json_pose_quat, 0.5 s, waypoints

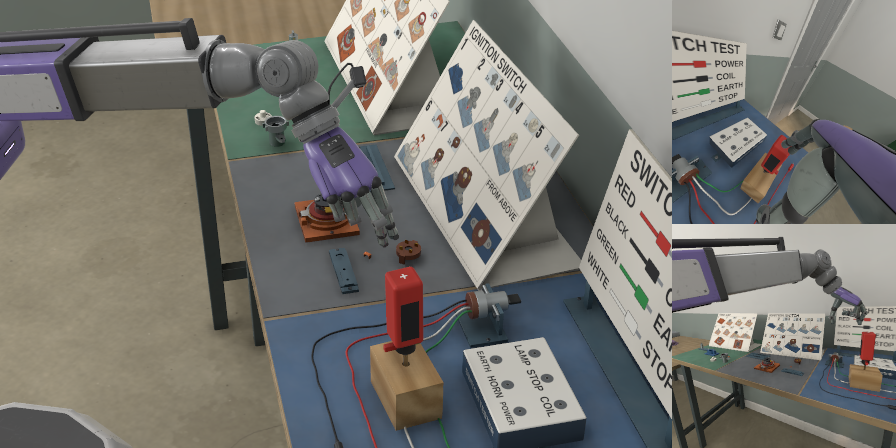R 818 -150 271, 20 14 -97, 60 -80 0, 79, tips 15 0 122, 23 94 122, 7 94 123, -8 32 78, -18 32 70. Base. Camera 1029 -1370 1153, -17 79 -58, 98 19 -3
{"arm": {"position": [0.818, -0.150, 0.271], "rotation": [0.038, -0.942, -0.314, -0.116], "gripper": 0.079, "thumb": [0.015, 0.000, 0.122], "index": [0.023, 0.094, 0.122], "middle": [0.007, 0.094, 0.123], "ring": [-0.008, 0.032, 0.078], "little": [-0.018, 0.032, 0.070]}, "base": [0.000, 0.000, 0.000]}

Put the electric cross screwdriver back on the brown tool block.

{"arm": {"position": [0.792, -0.121, 0.259], "rotation": [0.061, -0.923, -0.342, -0.163], "index": [0.023, 0.095, 0.122], "middle": [0.007, 0.095, 0.123], "little": [-0.018, 0.033, 0.071]}}
